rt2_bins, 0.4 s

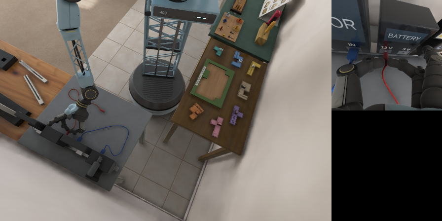R 730 -536 55, 66 -45 -61, -45 -88 16, 4, tips 0 -16 158, 30 95 177, 0 11 161, -30 95 177. Base. Camera 989 -112 1113, -37 11 -92, -3 99 13

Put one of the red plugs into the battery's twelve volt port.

0 130 127 128 128 128 128 254 128 128 128 128 128 128 128 128 128 128 128 128 128 128 128
